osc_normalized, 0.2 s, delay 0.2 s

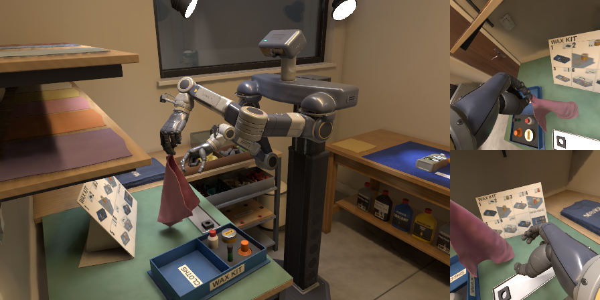R 424 -152 1019, 54 50 -68, 70 -71 3, 55, tips 15 12 124, 24 82 126, 7 81 125, -10 40 66, -21 39 60. L 558 -29 1174, 0 0 -100, -87 -49 0, 0, tips 16 -50 121, 26 -53 125, 2 -51 124, -10 -43 56, -22 -42 51. Base. Camera 955 988 1576, -49 -80 -35, -85 53 -3

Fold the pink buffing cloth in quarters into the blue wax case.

[-0.012, 0.058, -0.030, 0.066, -0.043, -0.084, -0.15, 0.000, 0.000, 0.000, 0.000, 0.000, 0.000, 0.000, 0.000, 0.000, 0.000, 0.000, 0.000, 0.000, 0.000, 0.000, 0.008, 0.002, 0.001, -0.001, 0.002, 0.133, 1.00, 0.000, 0.000, 0.000, 0.000, 0.000, 0.000, 0.000, 0.000, 0.000, 0.000, 0.000, 0.000, 0.000, 0.000, 0.000, 0.000, 0.000, 0.000]
